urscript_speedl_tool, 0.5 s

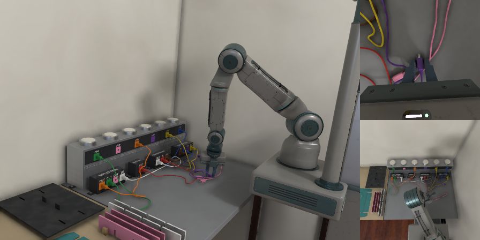R 188 554 1339, 0 95 30, 100 0 -2, 20. Camera 573, 2 22 98, 100 -8 0

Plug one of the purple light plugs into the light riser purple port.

speedl(in_tool([0.001, 0.001, 0.001, 0.00, 0.00, 0.00]), a=5)
rq_move(240)
